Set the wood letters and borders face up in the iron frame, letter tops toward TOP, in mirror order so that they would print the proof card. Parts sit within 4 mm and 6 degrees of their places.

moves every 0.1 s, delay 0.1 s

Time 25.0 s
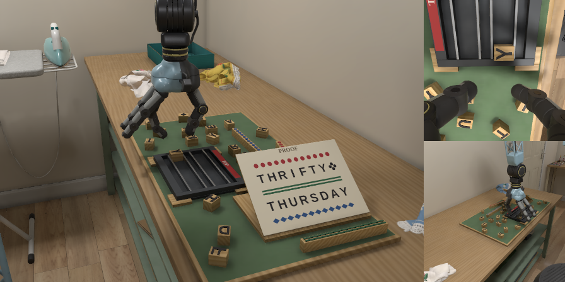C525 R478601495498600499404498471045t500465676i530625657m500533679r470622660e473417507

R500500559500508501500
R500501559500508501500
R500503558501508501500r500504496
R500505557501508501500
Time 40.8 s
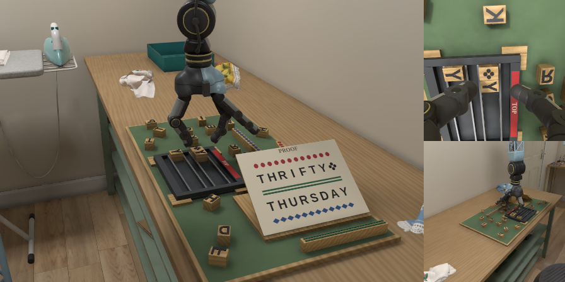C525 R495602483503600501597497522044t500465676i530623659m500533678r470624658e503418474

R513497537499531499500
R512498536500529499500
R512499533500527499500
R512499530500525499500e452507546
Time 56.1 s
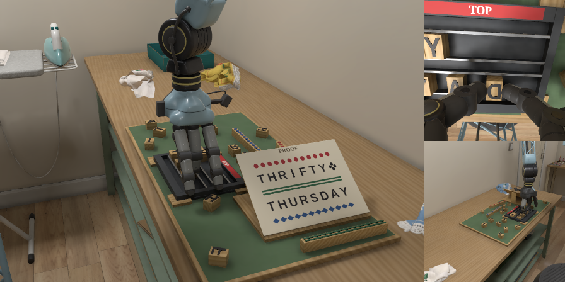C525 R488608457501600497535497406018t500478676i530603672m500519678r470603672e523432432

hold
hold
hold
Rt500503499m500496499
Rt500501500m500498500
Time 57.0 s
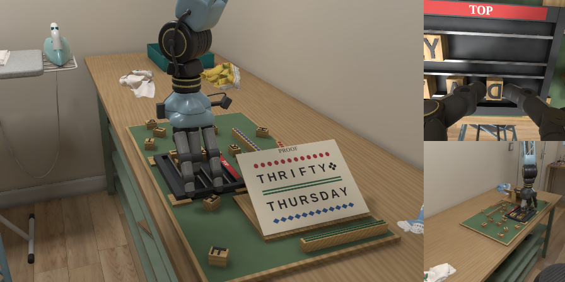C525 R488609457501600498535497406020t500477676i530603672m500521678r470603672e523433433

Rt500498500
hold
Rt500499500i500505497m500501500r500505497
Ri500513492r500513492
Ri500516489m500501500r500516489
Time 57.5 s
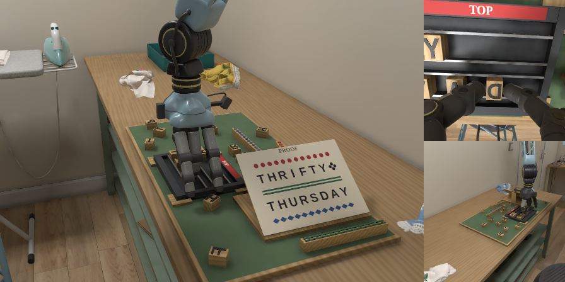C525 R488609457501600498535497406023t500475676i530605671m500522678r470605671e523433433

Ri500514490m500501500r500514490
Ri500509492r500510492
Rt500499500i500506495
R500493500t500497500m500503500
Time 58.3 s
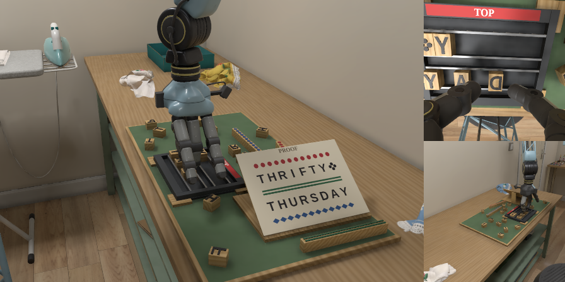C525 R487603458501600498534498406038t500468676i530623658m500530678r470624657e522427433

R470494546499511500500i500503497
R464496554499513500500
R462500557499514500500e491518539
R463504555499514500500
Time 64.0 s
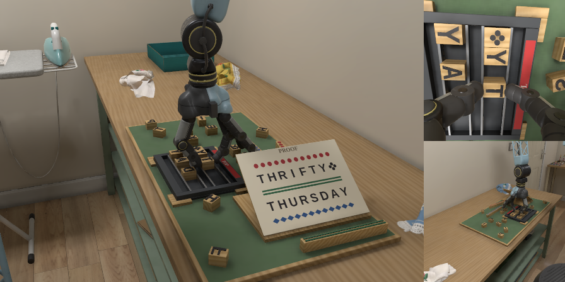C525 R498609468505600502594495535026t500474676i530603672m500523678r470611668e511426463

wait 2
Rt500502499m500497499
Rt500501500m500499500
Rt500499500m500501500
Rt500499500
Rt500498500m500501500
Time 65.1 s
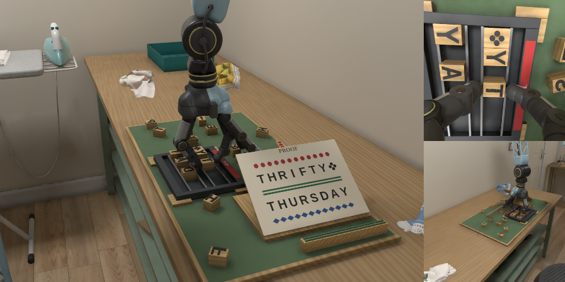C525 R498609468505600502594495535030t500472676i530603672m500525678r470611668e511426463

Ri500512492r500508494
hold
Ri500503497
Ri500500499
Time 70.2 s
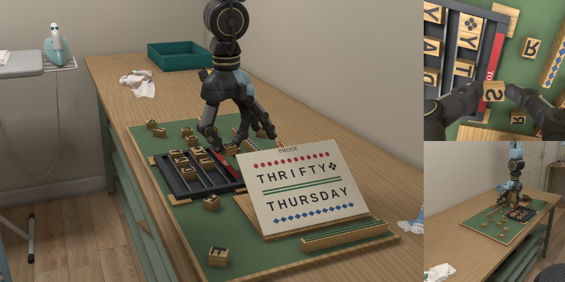C525 R508600469504600502586495551026t500474676i530605671m500523678r470605671e508416464

R462501463500511501500e517507468
R464504466500510501500e517513469
R472505474500507500500e513514477
R482506484500504501500e509512484
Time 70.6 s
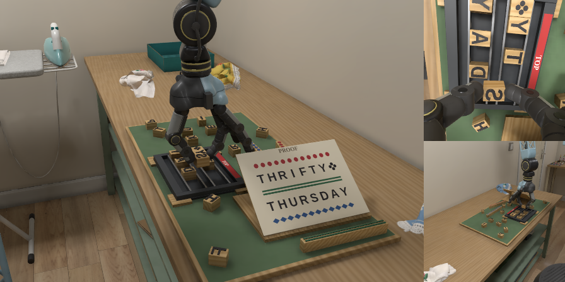C525 R493600455504600502592495538026t500474676i530604672m500523678r470604672e514418452

R492504493e504507493
R497502497499501501500e501502499
Re500500501
hold
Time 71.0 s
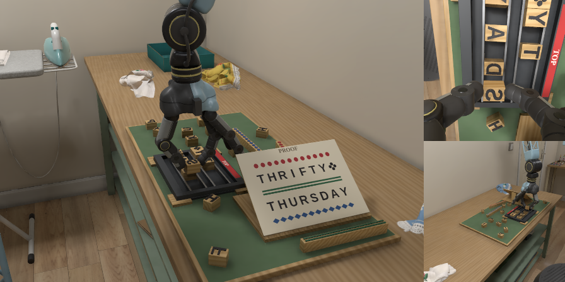C525 R490602452504600502594496535026t500474676i530604672m500523678r470604672e516421448

hold
R500503500
R498506501500500499500
R498511501
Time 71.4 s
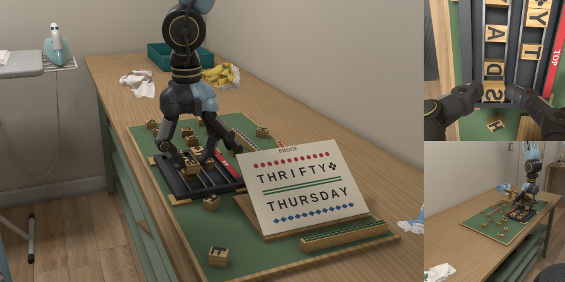C525 R490602452503600501594496535026t500474676i530604672m500523678r470604672e517421448

R499513501
R501511500
R500507500
R500505500
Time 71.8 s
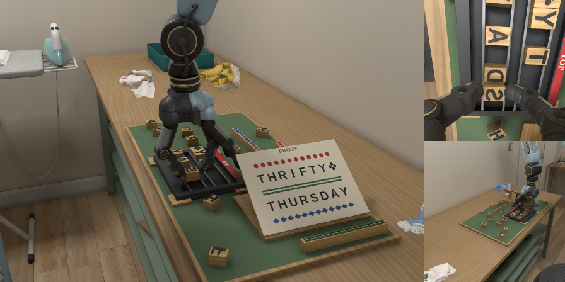C525 R489607452504600501594496535026t500474676i530604672m500523678r470604672e517426449

R499505501
R498505505
R496504510
R493503516
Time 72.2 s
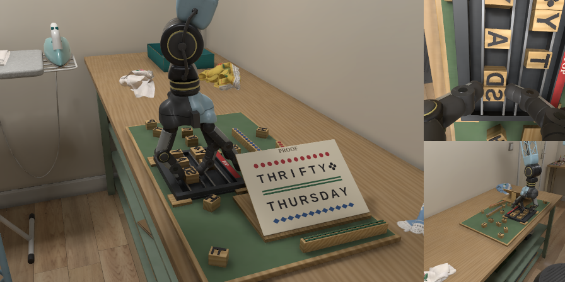C525 R489609454504600501594495535026t500474676i530604672m500523678r470604672e518429450

R492501520
R494500515
hold
hold
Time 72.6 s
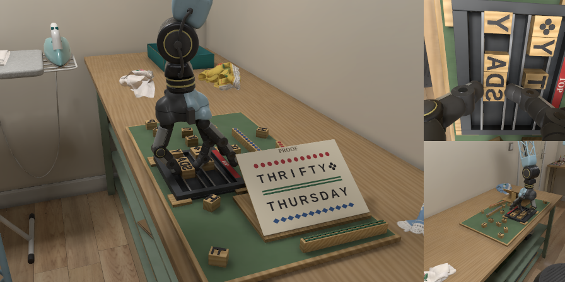C525 R486610460504600501594495535026t500474676i530604672m500523678r470604672e515429456

hold
hold
Rt500504499i500499500m500494498r500499500
Rt500501500m500498500
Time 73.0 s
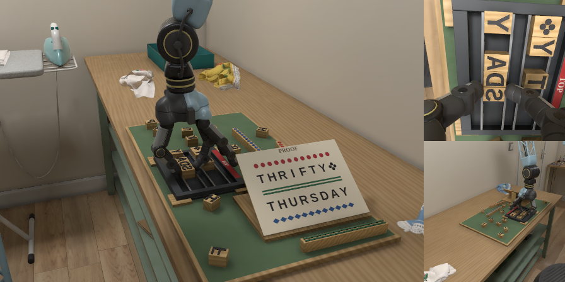C525 R486610460504600501594495535026t500474676i530604672m500523678r470604672e515429456

Rt500499500i500501500m500501500r500501500
Ri500501500r500501500
Rt500499500m500501500
Rt500498500
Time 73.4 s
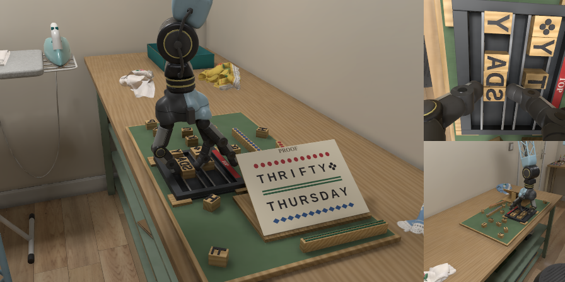C525 R486609460504600501594495535028t500474676i530604672m500525679r470604672e515429456

Rt500496500m500503500
Rt500495500
Rt500495500m500503499
Rt500495500
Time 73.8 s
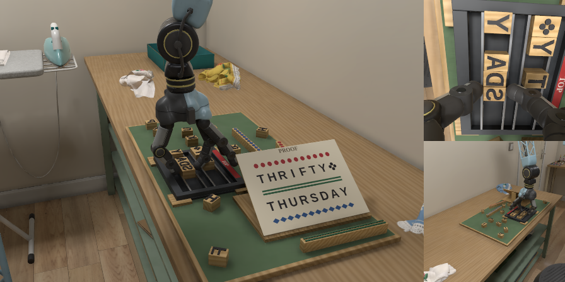C525 R487609460504600501594495535031t500472676i530604672m500527678r470604672e515429456

hold
Rt500495501
Rm500500501
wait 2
Rt500495502
R499494500t500490502i500508495m500504500r500508495
R499482500t500488501i500514490m500505499r500514490
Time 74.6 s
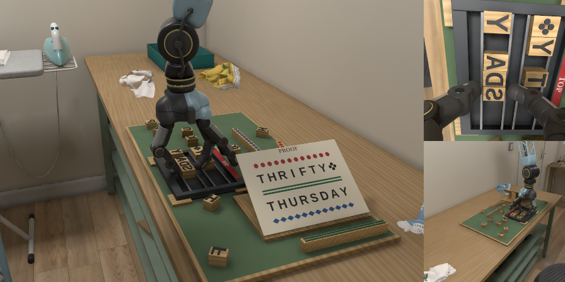C525 R487609460504600501594495535034t500471675i530604672m500528679r470604672e515429456

R502477503500505500500t500488501i500515489r500515490
R510482510500515500500t500497500i500513490r500513490
R517490518500527500500t500503499i500509493m500501500r500508493
R525494526500537500500r500504496
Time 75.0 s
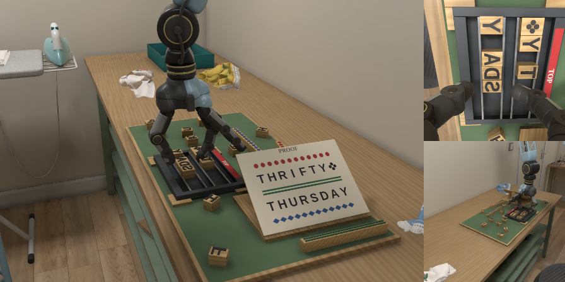C525 R488602461504600501596495527049t500460677i530619662m500533678r470620661e514422456

R529496530500543500500t500504499r500503497
R530497532500546500500i500501499r500503497
R528499530500544499500
R525502527500538499500r500506495
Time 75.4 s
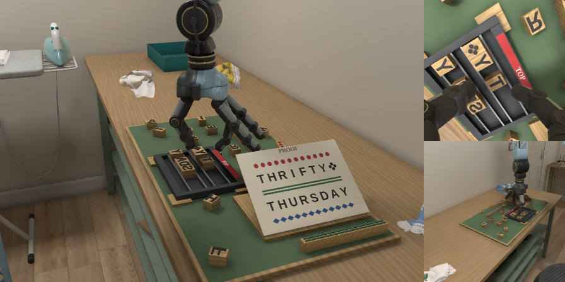C525 R499600472504600499596496471046t500464676i530624657m500533678r470619662e510417461

R522504523500534500500
R519504519500529500500
R516504516500524499500
R514504514499520499500e460508554
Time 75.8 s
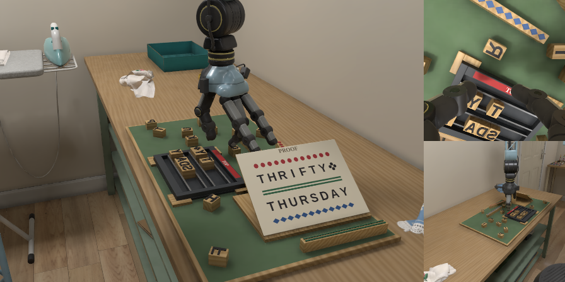C525 R507601481503600497573496432045t500464676i530624657m500533678r470623659e502417476

R514504513500519499500e458512553
R513504514500518500500e461513546
R512504513500517499500e471514533
R509504508499512500500e480511522
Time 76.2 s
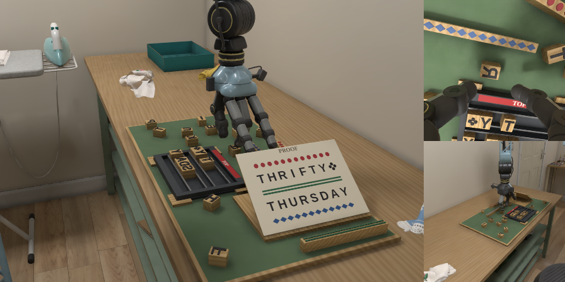C525 R513603487502600497550496413045t500464676i530624657m500533678r470624657e487422496

R505502504499507499500e490507511
Re497502503
hold
hold
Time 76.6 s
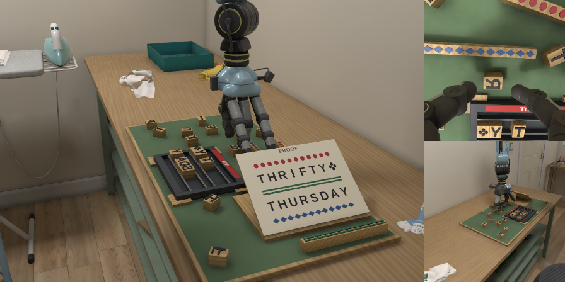C525 R516604490502600496536495407045t500464676i530624657m500533678r470624657e482425502

hold
hold
R499507499t500503500m500497500
R498514499500499500500t500505500m500496500
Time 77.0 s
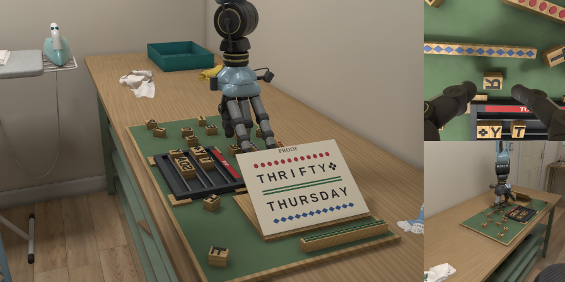C525 R516604490502600496537495407045t500464676i530624657m500533678r470624657e482425502

R498517499m500496500
R500513501t500505500m500496500
R500508500t500505500m500496500
Rt500505500m500496500
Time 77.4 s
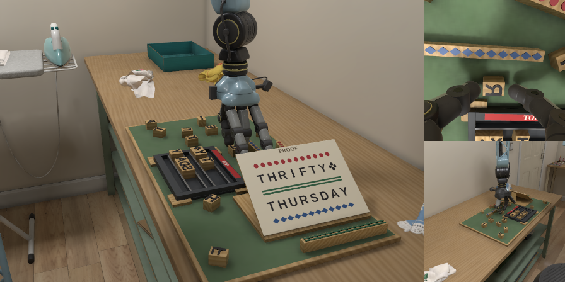C525 R515611490502600495537495407035t500470676i530624657m500528678r470624657e484429501

Rt500505500m500496500
Rt500505500m500496500
Rt500505500m500496500
Rt500501499i500499501m500497499
Ri500496504r500498502
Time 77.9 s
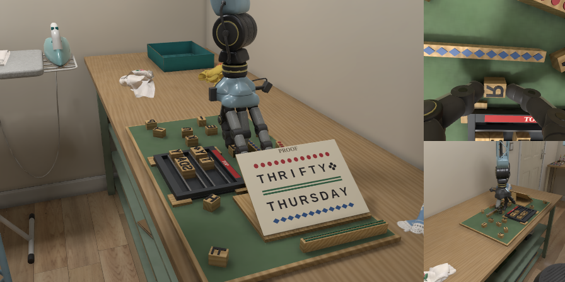C525 R515611490502600496537495407027t500475676i530624657m500525678r470624657e485430500

R500493500t500502499i500493506m500494498r500495504e497496502
R500480500t500503499i500493506r500493506e491483504
R497474496500495500500t500504499i500493506r500493506e497475496
R492481488500486501500i500492506r500492506e516474477
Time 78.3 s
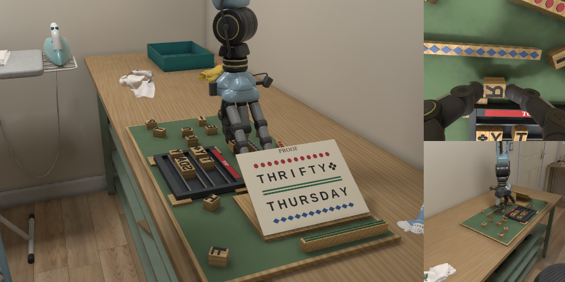C525 R515608490502600496537495407027t500474675i530619662m500524678r470620661e484427501

R489490481500480501500e533479460
R489494480500479501500t500504499i500497502r500496503
R487495482500480500500i500497502r500496503
R487495485501481501500i500497502r500496503
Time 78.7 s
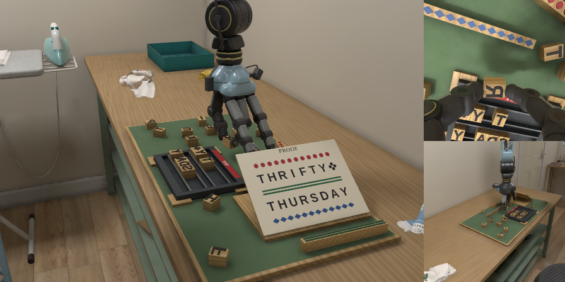C525 R511602483503600496561495421026t500474675i530611668m500524678r470613667e493418488

R488496484501481501500r500498501
R486496477500475501500
R480496470500466500500
R475497464501459500500i500498501r500497501
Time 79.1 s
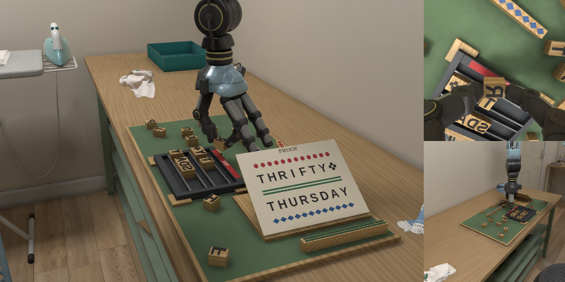C525 R505600476504600497583495444026t500474675i530609669m500524678r470609669e505416471

R474499461501455501500
R473501461500455501500i500498501m500494498r500495503
R474504464500457500500i500498501r500496503
R478505469500464500500
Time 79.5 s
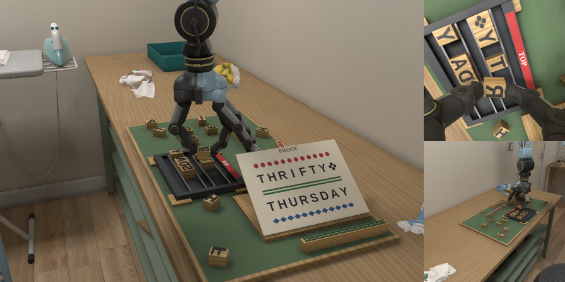C525 R495600461505600500600495503026t500474675i530607671m500524678r470606671e513417455

R485505477500474501500i500498501
R492504487500486501500
R496502495500494500500i500498501m500495499r500501499
hold
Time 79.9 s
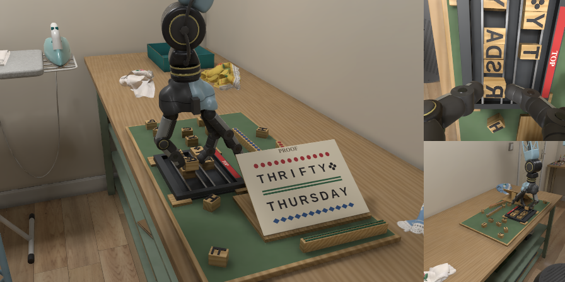C525 R489602453504600502594495534026t500474675i530605672m500524677r470603673e515421451

hold
Rr500499500
R500501500
R500503500500500499500
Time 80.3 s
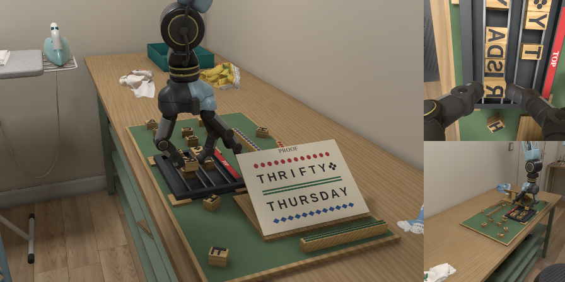C525 R489602453504600502594495535026t500474675i530604672m500524678r470603672e515421451

R500506499
R499510500501500499500
R500513500
R500511500
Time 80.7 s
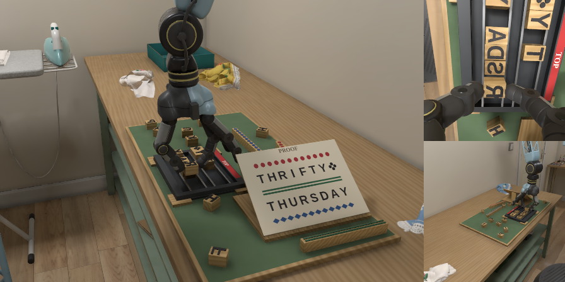C525 R489605453506600503593494535026t500474675i530604672m500524678r470602672e516424450

R501508500
R500505501
R499505501
R498504503
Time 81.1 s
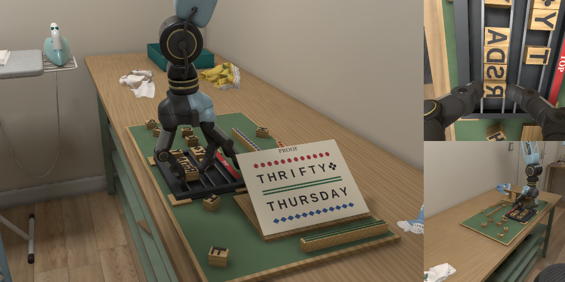C525 R489608453506600503593494535026t500474675i530604672m500524678r470602672e517428450

R497504507
R495503512
R494501515
R495500511
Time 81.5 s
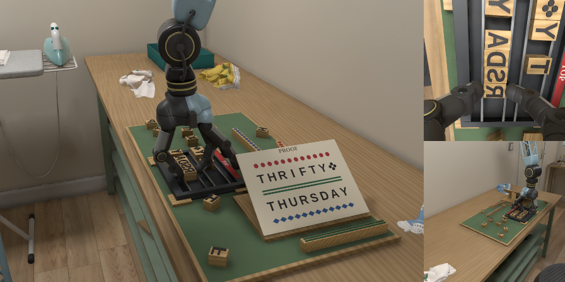C525 R488609456506600503593494535026t500474675i530604672m500524678r470602672e517429453

hold
R500500500
hold
hold
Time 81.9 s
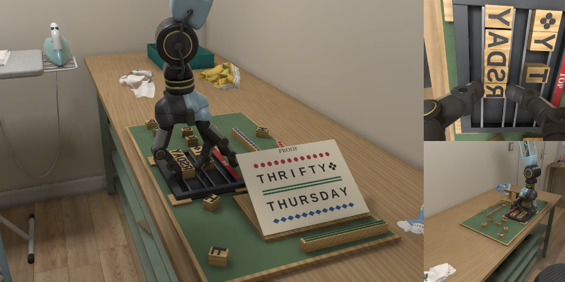C525 R487609458506600503593494535026t500475675i530604672m500524678r470602672e515429456

Rt500502500m500497499
Rt500501500m500499500
Rt500499500m500501500
Rm500501500
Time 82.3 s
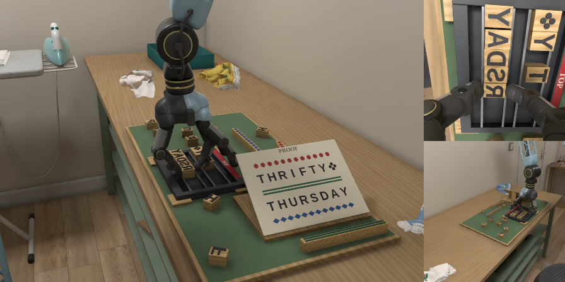C525 R487609458506600503593494535027t500474676i530604672m500525678r470602672e515429456

Rt500499500m500501500
Rt500498500m500501500
Rm500501500
Rt500498500
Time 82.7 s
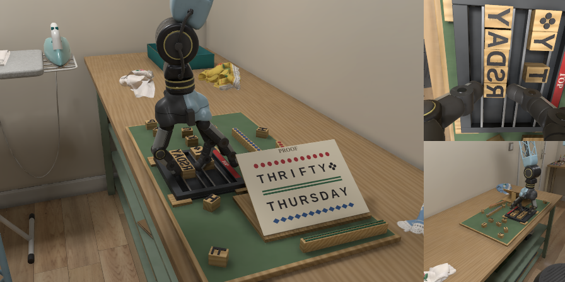C525 R487609458506600503593494535030t500473676i530604672m500526678r470602672e515429456

hold
Rt500498500
hold
Rt500498500
Rt500498500
R499498500t500497500m500501500
R500488500t500492500i500505497m500505500r500505497
R500477498500498500500t500490500i500513492m500506500r500513492
R502478491500490500500t500494501i500516489r500515490
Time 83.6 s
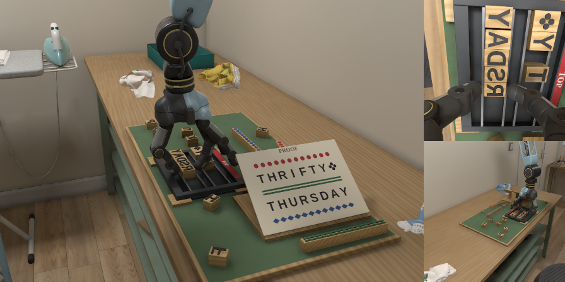C525 R487609458506600503593494535033t500471675i530604672m500527678r470603672e515428456

R505488481500480500500t500498501i500514490r500514491
R508495468500468500500i500509492r500511492
R510496460500459500500t500501500i500506495r500507494
R511496455500454500500r500504497e507496478
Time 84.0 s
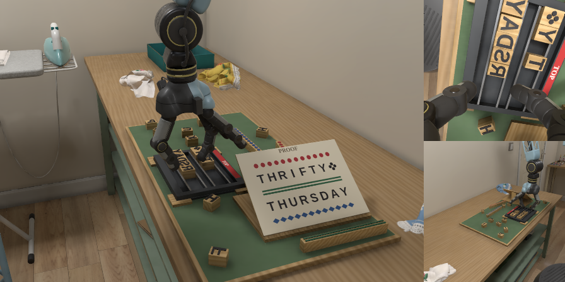C525 R489602452505600504582493558045t500464676i530621660m500533678r470621661e515421452

R511496455499453501500i500502498e506496479
R511498456499454501500r500503497e506497480
R512499456499454500500r500504496e505500483
R512500456500454500500i500504496e505501485
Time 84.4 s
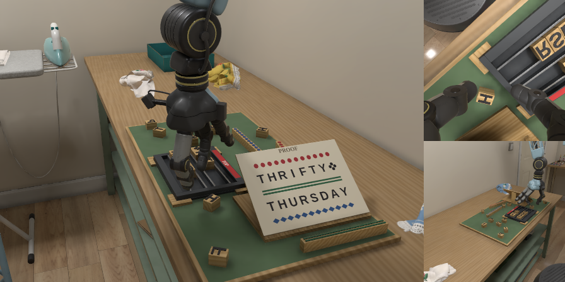C525 R493600434501600506530494595045t500465676i530622659m500533678r470622660e517419444

R512501456499454500500i500505496r500505496e504504490
R511502456499454500500e503507495
R511503456499454499500r500503497
R511504456500454499500i500501499
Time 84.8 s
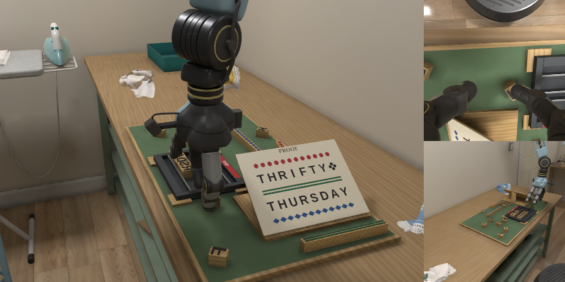C525 R497601416498600505466494594045t500465676i530624658m500533678r470624657e519421438

R511505457500454500500
R511506458499456500500
R510507460499459499500
R508506471499469499500
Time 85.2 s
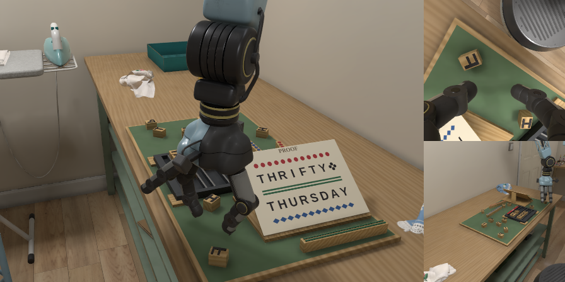C525 R501603398495600503416494554045t500465676i530625657m500533678r470625657e520428439

R505504481499480499500
R503502491499490499500
hold
R500501500500500500500
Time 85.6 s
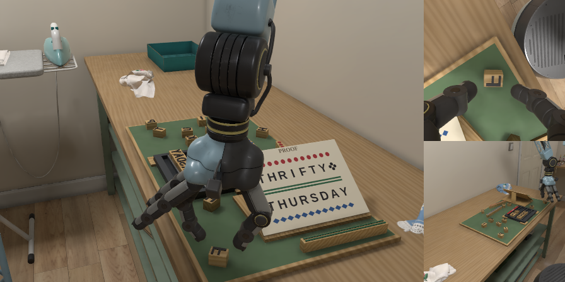C525 R504604389496600501403495524045t500465676i530625657m500533678r470625657e521435444

hold
hold
hold
R499507500t500504500m500496500
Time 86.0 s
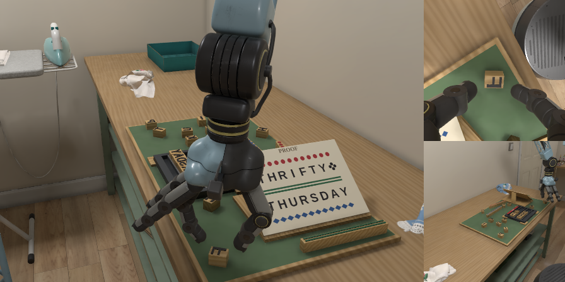C525 R504605389496600501403495523045t500465676i530625657m500533678r470625656e521435444

R499515499t500505500m500495500
R499518499t500505500m500495500
R500514500t500505500m500495500
R500508500t500505500m500495500
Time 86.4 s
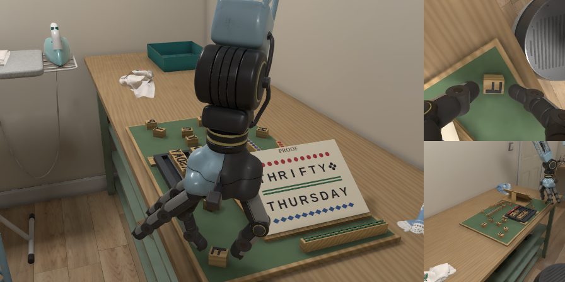C525 R503609389495600501403495524037t500468676i530625657m500529678r470625656e521440443

Rt500505500m500495500
Rt500505500m500495500
Rt500505500m500495500
Rt500502500i500498502m500496499r500498502
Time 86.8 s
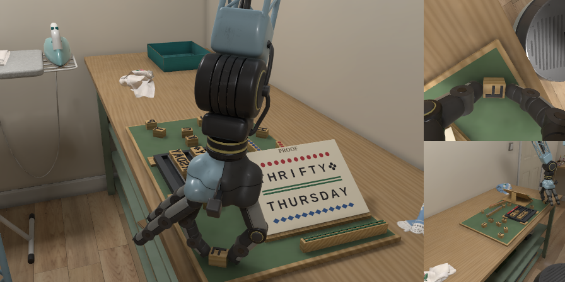C525 R503611389496600501403495524027t500473676i530625657m500524679r470625656e521442443

Rt500501499i500496503r500495504
Ri500496504r500493506
R499493500t500503498i500495504m500494497r500493506
R500480500t500504499i500492506r500492506
R500475505500505500500t500506499i500492506m500493498r500492506
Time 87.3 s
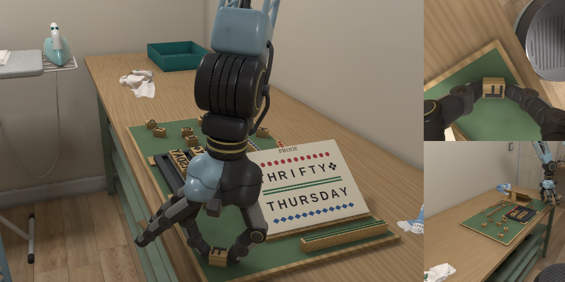C525 R503611389496600501403495524027t500473676i530621660m500523678r470619662e521441444

R500482513500514500500i500492506r500492506
R499491525500527500500i500492505r500492505
R499493535500538500500i500492505
R498493542500544500500
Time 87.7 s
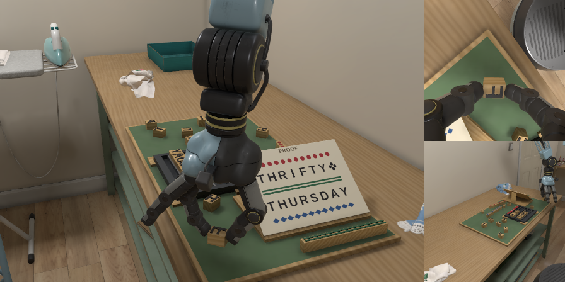C525 R503603394496600502409496541026t500474676i530611667m500523678r470610669e520431442

R498493544500546500500i500494503r500496502
R499495544500546500500
R498496544501546501500
R498497544501546501500
